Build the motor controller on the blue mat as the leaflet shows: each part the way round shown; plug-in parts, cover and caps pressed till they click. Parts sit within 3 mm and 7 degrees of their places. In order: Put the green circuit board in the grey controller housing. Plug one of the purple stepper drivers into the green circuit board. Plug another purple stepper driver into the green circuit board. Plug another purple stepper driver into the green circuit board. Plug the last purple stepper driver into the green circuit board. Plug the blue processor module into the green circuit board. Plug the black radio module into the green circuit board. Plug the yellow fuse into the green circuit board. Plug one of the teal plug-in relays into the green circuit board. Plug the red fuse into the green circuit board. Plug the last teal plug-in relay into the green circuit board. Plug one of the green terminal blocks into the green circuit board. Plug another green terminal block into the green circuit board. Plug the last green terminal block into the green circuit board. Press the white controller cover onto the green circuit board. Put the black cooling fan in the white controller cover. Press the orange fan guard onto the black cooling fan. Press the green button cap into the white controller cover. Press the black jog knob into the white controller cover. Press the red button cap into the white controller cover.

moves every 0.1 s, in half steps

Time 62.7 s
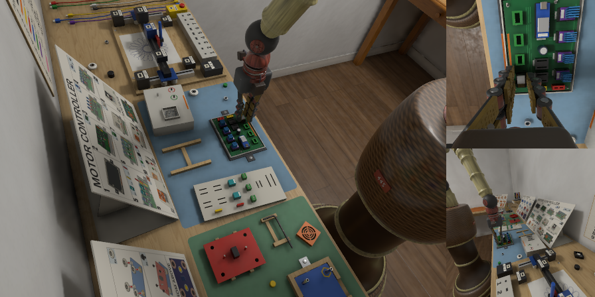C554 R538675413500600500408500460019e587515395

hold
hold
hold
R504496498
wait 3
R502478495500502500495
R501460487500508500500
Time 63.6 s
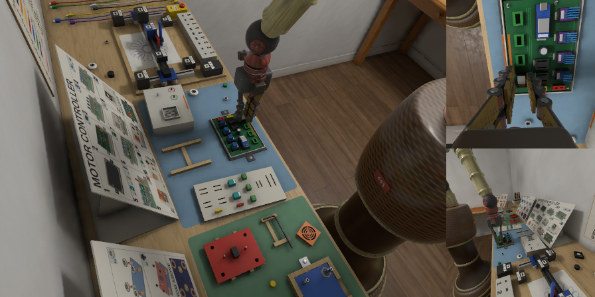C554 R539674413501600500408500461019e587514395

R492448458501522502500
R486454425500538500500
R480466402500550500500
R479482393497558499500
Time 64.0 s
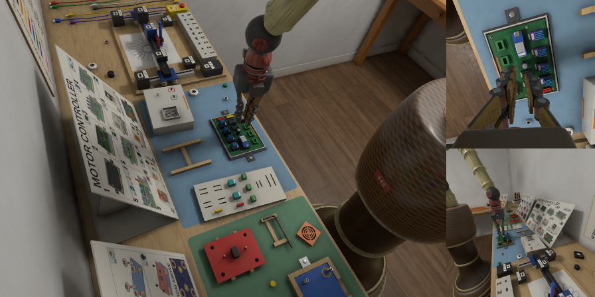C554 R535666400500600501401500484014e589507385

R478494393497564499500
R478496393497568499500
R478496392498570501500
R479498391498572501500
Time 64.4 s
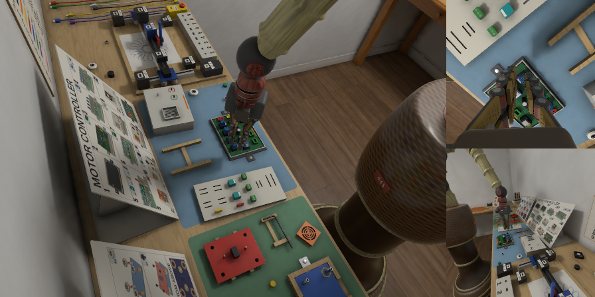C554 R530665378500600501405500530014e587507372

R479498391498572501500
R479498391498570501500
R478496392498568501500
R478498393497566499500
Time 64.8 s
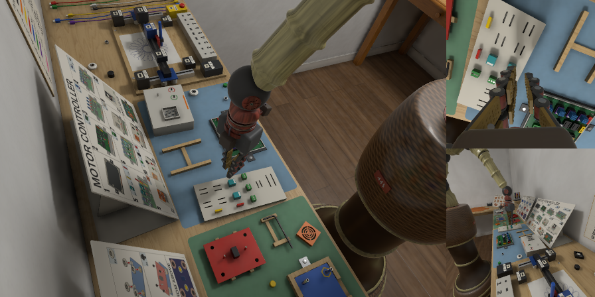C554 R526665356500600501431499572014e585509359

R479502400496558502500
R482510412496548502500
R489520431498536501500
R490526449497526499500
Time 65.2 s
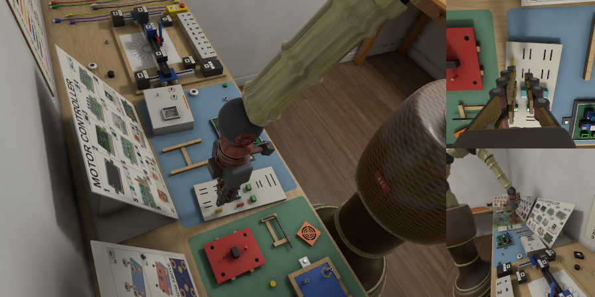C554 R521667337500600501460499592014e582513349

R497528473498516501500
R499522492498508501500
R503510501
hold
